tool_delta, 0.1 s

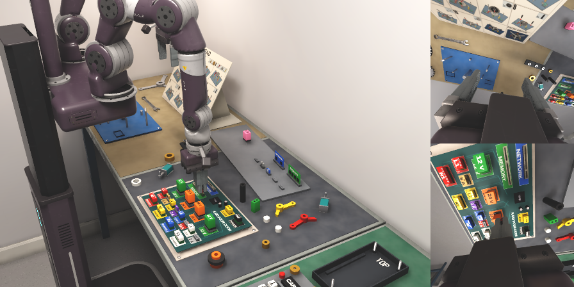R -64 749 1109, 0 100 0, 90 0 43, 4. L -193 557 1688, 0 100 0, 51 0 -86, 94. Base. Camera 846, -1 48 88, 100 3 0

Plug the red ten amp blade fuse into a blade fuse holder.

R472453507500500499496 L499500500 B500500500
